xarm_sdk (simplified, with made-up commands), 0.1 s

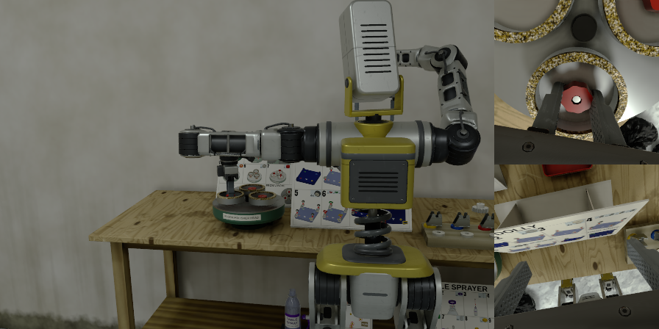R 478 -42 382, 1 0 -100, 0 -100 0, 110. L 367 471 116, 0 0 -100, -94 -34 0, 30. Base. Camera -1278 116 594, 96 17 -21, 17 -99 -3
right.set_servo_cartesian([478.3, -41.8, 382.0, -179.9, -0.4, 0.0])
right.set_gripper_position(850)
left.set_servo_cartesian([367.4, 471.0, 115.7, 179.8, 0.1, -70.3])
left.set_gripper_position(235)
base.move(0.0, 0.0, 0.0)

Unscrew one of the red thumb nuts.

right.set_servo_cartesian([478.2, -41.9, 382.0, -179.9, -0.4, 0.0])
left.set_servo_cartesian([367.4, 471.1, 116.5, 179.8, 0.1, -59.8])
left.set_gripper_position(5)
